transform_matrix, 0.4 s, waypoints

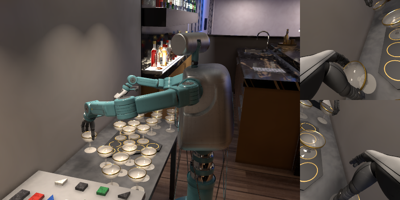R 620 -211 163, 0 0 -100, 74 67 0, 96, tips 15 -9 124, 21 102 125, 4 103 125. L 625 218 149, 0 1 -100, -80 60 1, 80, tips 16 0 125, 21 -95 126, 4 -95 125. Base. Camera -66 1378 783, 26 -91 -31, -96 -28 1
right matrix: -0.670 0.743 -0.001 0.620 0.743 0.670 0.003 -0.211 0.003 0.001 -1.000 0.163; gripper: 0.096; thumb: 0.015 -0.009 0.124; index: 0.021 0.102 0.125; middle: 0.004 0.103 0.125
left matrix: -0.598 -0.802 -0.004 0.625 -0.802 0.597 0.015 0.218 -0.009 0.012 -1.000 0.149; gripper: 0.080; thumb: 0.016 0.000 0.125; index: 0.021 -0.095 0.126; middle: 0.004 -0.095 0.125
base: 0.000 0.000 0.000

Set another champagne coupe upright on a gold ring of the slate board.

right matrix: -0.490 0.871 0.005 0.650 0.871 0.490 -0.004 -0.283 -0.006 0.003 -1.000 0.142; thumb: 0.014 -0.010 0.124
left matrix: -0.518 -0.855 -0.005 0.574 -0.855 0.518 0.009 0.086 -0.005 0.008 -1.000 0.147; gripper: 0.065; thumb: 0.015 -0.012 0.126; index: 0.021 -0.086 0.127; middle: 0.004 -0.090 0.125
